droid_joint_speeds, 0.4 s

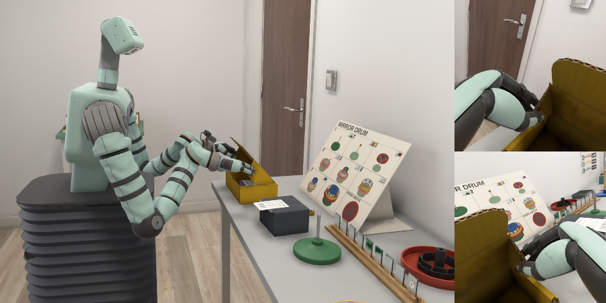R joints 25 11 -36 122 -7 -99 147, 516 -77 118, 77 43 -47, 52 -85 7, 3, tips 15 32 105, 21 50 107, 4 45 104. L joints 20 12 -31 127 -8 -98 144, 507 124 118, 80 -37 -47, -46 -89 -7, 4, tips 14 -30 104, 18 -48 107, 4 -44 105. Torso joints 210. Base. Camera 215 -1356 515, 17 96 -24, 99 -17 0

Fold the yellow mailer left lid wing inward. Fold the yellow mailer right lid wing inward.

[0.00, 0.00, 0.01, 0.00, 0.00, 0.00, -0.01, 0.74, -0.003, -0.021, 0.000, -0.001, 0.027, -0.004, 0.000, 0.023, 0.002, 0.00, 0.00, 0.00, 0.00, 0.00, 0.00, -0.01, 0.73, -0.002, 0.019, 0.000, 0.000, -0.030, -0.003, 0.000, -0.031, 0.001, 0.000, 0.000, 0.000, 0.000]
